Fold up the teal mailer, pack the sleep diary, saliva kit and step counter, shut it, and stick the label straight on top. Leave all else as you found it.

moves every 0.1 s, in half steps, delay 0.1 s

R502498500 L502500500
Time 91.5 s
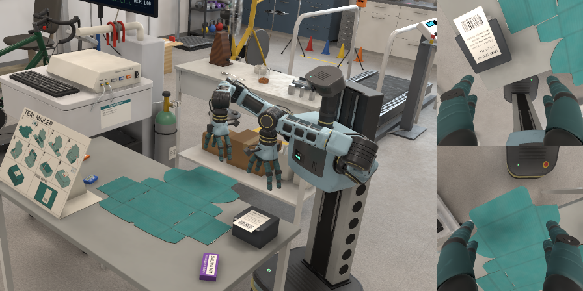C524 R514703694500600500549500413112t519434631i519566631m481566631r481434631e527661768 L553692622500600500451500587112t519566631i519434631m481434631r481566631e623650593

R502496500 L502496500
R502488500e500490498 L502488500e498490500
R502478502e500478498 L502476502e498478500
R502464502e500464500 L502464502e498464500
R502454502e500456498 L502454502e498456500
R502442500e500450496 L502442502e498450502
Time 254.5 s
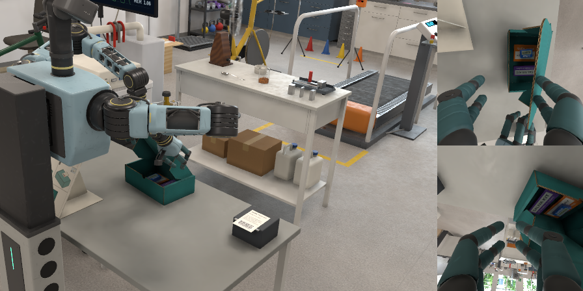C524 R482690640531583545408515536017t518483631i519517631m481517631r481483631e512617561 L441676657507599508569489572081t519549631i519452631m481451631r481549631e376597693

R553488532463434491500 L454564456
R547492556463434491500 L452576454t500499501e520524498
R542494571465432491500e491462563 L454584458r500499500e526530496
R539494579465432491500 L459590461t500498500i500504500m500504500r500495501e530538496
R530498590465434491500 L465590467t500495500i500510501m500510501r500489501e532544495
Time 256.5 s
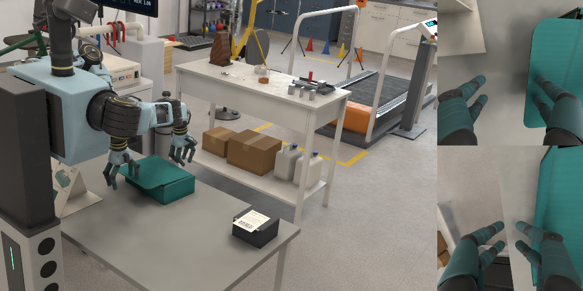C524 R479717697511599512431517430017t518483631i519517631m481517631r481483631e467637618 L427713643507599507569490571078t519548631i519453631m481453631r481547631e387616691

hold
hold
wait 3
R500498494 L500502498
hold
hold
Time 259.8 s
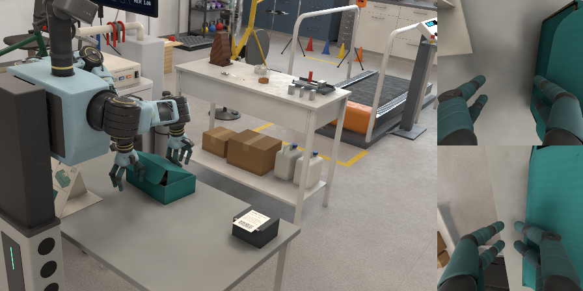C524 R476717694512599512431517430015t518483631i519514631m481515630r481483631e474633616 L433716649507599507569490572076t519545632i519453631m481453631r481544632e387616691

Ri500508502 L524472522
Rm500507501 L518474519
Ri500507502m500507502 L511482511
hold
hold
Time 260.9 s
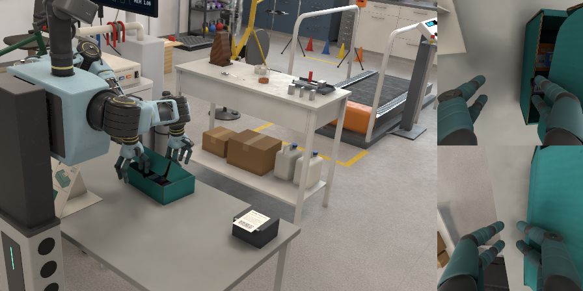C524 R476717694511599512431516430019t518483631i519518631m481518631r481483631e474633616 L433711649508599508569489571080t519548632i519452631m481452632r481547632e386614691

Rm500504501 L460462459t500503500r500504500
L467444467t500503500
Ri500503501m500503501 L474436472t500502499r500503499
L487428485t500500499e482454501
Rm500502501 L504424504r500501500e476448502
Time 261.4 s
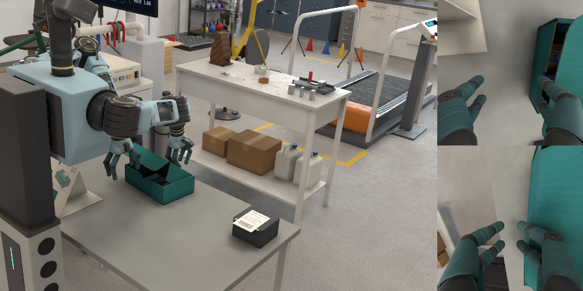C524 R476717693511599512431516429019t518483631i519518631m481518632r481483631e474633616 L427699643508599508569489572084t519551631i519450631m481450632r481551631e383607692

Ri500502500 L531440530
L548466548r500499500
Ri500502500m500502500 L544500543
L526528526
Ri500502501m500502500 L515546515
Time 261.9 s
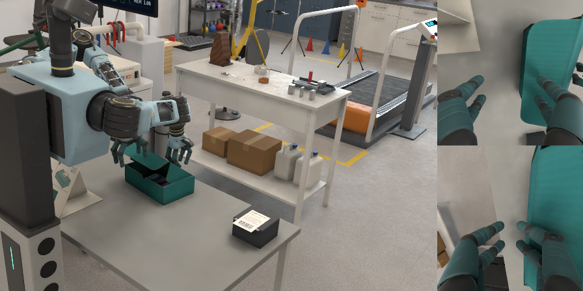C524 R476717693511599512431516430019t518483631i519518631m481518631r481483631e474633616 L434695651507600507569490572084t519550631i519450631m481450632r481550631e381604692

Ri500501501 L513552513
Rm500501501 L515552515
L515550515r500503500
L511552511t500503501
Ri500503501m500503501 L504554506r500506500
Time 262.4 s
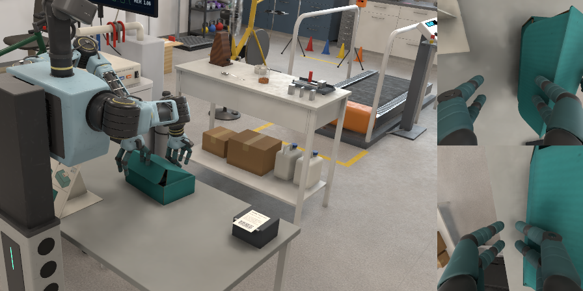C524 R476717693512599512431517430015t518483631i519514631m481514631r481483631e474633616 L437707653507599507569490571079t519545631i519450631m481450632r481545632e384611692

L500550500t500506500r500508499
Ri500506501m500506501 L496544496t500508499r500510499
Ri500507502m500508502 L494536495t500510499r500512499
Ri500508502m500509502 L491528493t500511499r500513499e510510495
Ri500509502m500510502 L493516493r500513498e508506495
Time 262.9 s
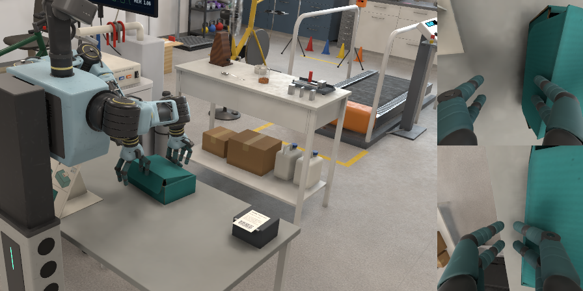C524 R476717693512599512431517430013t518483631i519513630m481513630r481483631e474633616 L435715652507599508569489571082t519548632i519450631m481450632r481548632e386616691

Ri500510502m500511502 Lt500510498r500512498
Ri500510502m500511502 Lt500509498r500511497
Ri500510502m500511502 Lt500501499i500504500m500503500r500500499
Ri500511503m500512503 Lt500495500i500510500m500509500r500492500
Lt500493501i500512501m500512501r500488501
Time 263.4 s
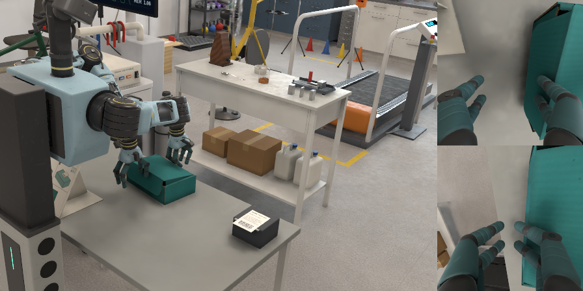C524 R477717694512599512431517430016t518483631i519515630m481515630r481483631e474633616 L435715652507599508569489571075t519546631i519455631m481454632r481546631e387616691

Ri500511503m500512503 L494496495500502500500t500496500i500506500m500507500r500493500
L483490487500504500500t500501500i500500501m500501500r500499500
L472484476t500507499i500492499m500492499r500508499
L465478469t500510499i500490499m500491499r500510499
Ri500503501m500504501 L467478469t500509499i500492499
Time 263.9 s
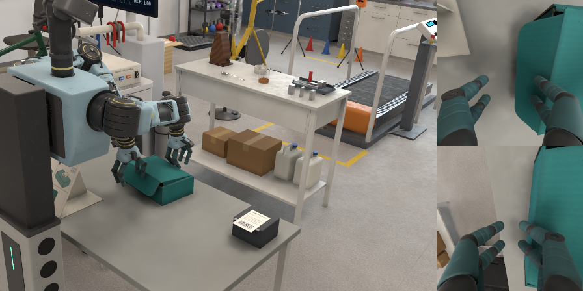C524 R476717693511599512431516430024t518483631i519524633m481523633r481483631e474633616 L431713648508599507570489570081t519550631i519453631m481453631r481547631e386615691

Ri500500499m500501500 L478486478t500503500
Ri500498500m500499500 Lm500498500r500502500
Ri500497499m500498500 Lt500498500
Ri500495499m500497500
Ri500495499m500497499 L496500494498500502500t500508500i500491500m500491500r500508500
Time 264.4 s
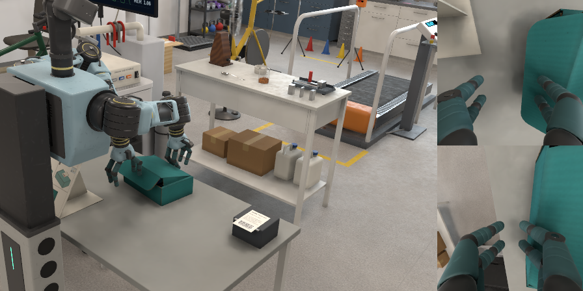C524 R476717693511599512431517430021t518483631i519521632m481521632r481483631e474633616 L429711646507599507570490570085t519550631i519450631m481450631r481551631e385614691

R498498496i500495499m500496499 L487500483495500506500t500515500i500484500m500484500r500515500
R496500496500502498500m500496499 L475504470491500511500
L467516463491500509500t500509500r500510500
L465530463t500504500
L469542468t500501500
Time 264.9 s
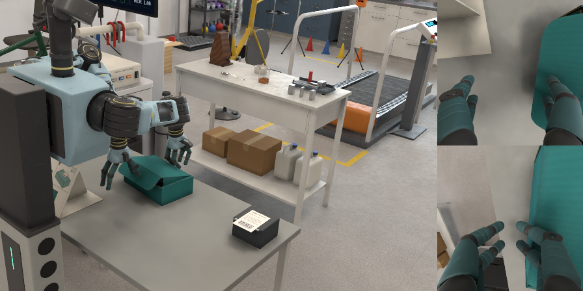C524 R476718693512599512431517430017t518483631i519517631m481518631r481483631e474633616 L423715640503600502571497571112t519567631i519434631m481434631r481566631e386617691

L478548478
L489544487
R498498496 L498536498
L506524505
L511512511
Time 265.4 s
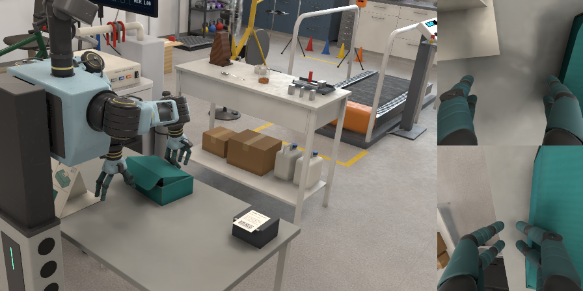C524 R475718693512599512431517430017t518483631i519517631m481517631r481483631e474633616 L422723639502600502571497571112t519566631i519434631m481434631r481566631e388623690

R498498496 L509496509
L507480507
L506468503
L506460503
L508454505
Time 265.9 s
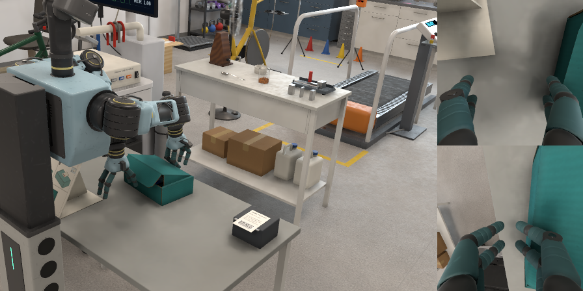C524 R475718693512599512431517430017t518483631i519517631m481516631r481483631e474633616 L424719640503600502571497571112t519566631i519434631m481434631r481566631e387620691

L511448509
L511442511
Rm500501500 L509440509e488454503
L504444502e488460503
Ri500501500 L496450494
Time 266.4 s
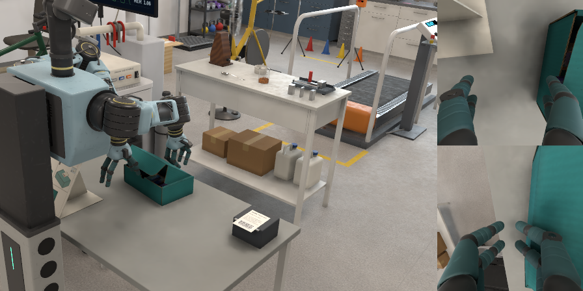C524 R475718693512599512431517430017t518483631i519516631m481516631r481483631e474633616 L426706642503600502571497571112t519566631i519434631m481434631r481566631e384612692

L485460483r500501499
Rm500502500 L480462480t500501500
L482458481
L491452489
L502452502
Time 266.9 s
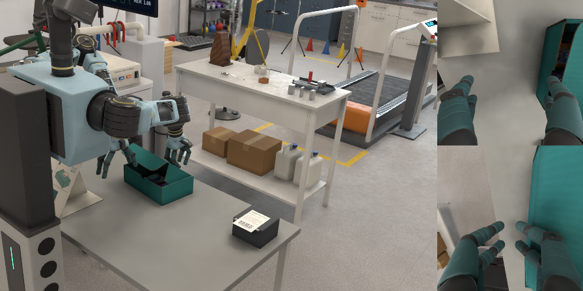C524 R475718693512599512431517430017t518483631i519517631m481516631r481483631e474633616 L423696639503600502571496571112t519567631i519434631m481434631r481566630e382606692

Ri500501500 L513460511t500499500r500500501
Rm500502501 L520476520
L522492520
L515500515r500499500
L508500505
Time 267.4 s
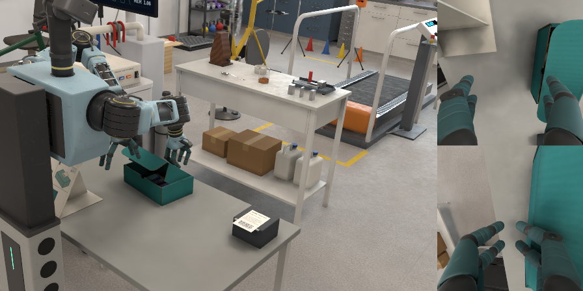C524 R475717693512599512431517430017t518483631i519517631m481517631r481483631e474633616 L426692643502600502571497571112t519566631i519434631m481434631r481567631e379604693

hold
hold
hold
L502512504
L505522512
L507534513
